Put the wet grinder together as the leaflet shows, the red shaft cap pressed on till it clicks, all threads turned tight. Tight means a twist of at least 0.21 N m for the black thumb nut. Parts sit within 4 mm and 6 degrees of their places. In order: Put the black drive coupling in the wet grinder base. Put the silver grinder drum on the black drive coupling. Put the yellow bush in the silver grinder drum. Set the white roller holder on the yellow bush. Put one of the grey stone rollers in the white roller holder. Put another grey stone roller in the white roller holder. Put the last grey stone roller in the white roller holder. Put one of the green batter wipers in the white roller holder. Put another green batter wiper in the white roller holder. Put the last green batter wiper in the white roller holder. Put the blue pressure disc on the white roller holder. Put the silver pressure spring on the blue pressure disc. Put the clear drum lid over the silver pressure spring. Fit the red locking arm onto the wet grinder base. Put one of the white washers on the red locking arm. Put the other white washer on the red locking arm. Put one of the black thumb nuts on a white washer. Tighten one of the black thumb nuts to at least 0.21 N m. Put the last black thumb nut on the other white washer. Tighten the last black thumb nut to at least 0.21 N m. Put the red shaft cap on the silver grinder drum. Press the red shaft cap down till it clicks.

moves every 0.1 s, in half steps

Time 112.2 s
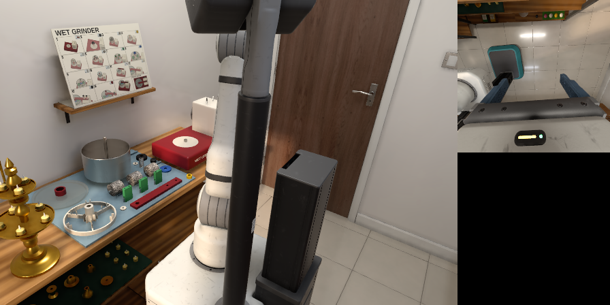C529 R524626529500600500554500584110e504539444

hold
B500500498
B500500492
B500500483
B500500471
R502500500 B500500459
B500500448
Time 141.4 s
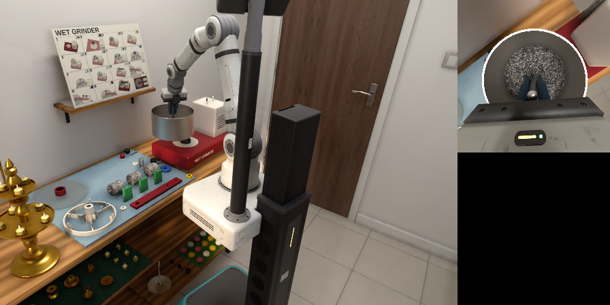C529 R441652624487595528591500542014e495544546

R552494537
R546496530
R539498523
R529496517
R522494512
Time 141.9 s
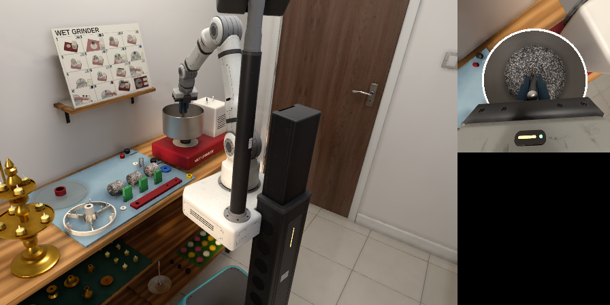C529 R452654632487595528591500542014e498545550

R513492504
R506490499
hold
R500486498500500502500
hold
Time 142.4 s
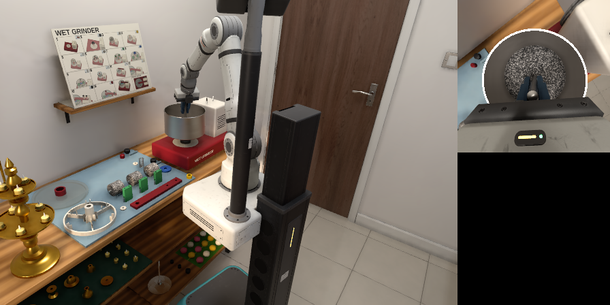C529 R453654633487595528591500542014e498545550

hold
hold
hold
hold
R503488494
hold
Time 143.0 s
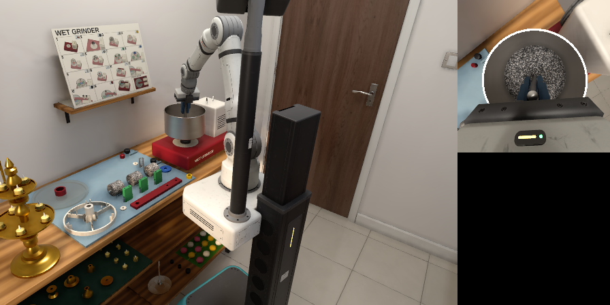C529 R453654633487595527591500542014e498545550

R501486494
R501486496
hold
hold
R504500499
R504512499
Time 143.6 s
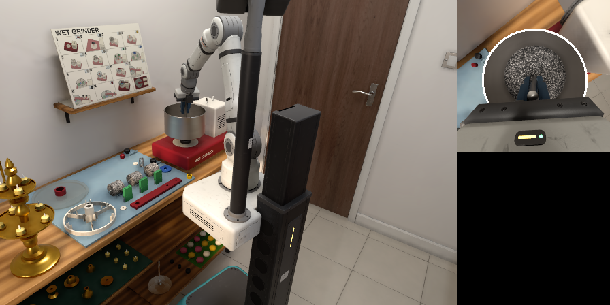C529 R453655633487595528591501542014e498545550

R505518497
R503512496498500500500
R503508496
R503508496
R503510496
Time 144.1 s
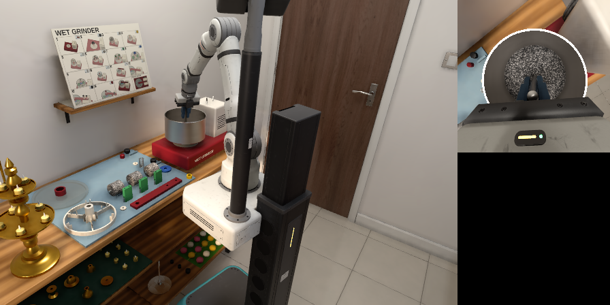C529 R454661633487595527591501542014e497547553

R501508496
R501500496
hold
hold
hold
hold
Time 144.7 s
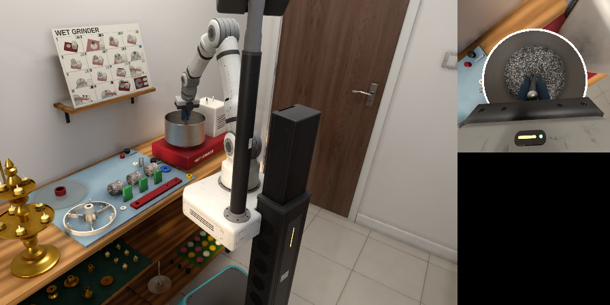C529 R454664633487595527591501542014e496547555

R502498498500500500510
R502498498500500500509
hold
hold
hold
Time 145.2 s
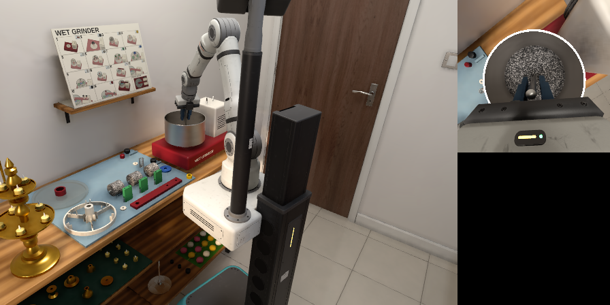C529 R454663633487595527591501542023e496547555

hold
hold
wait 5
R500500502
hold
hold
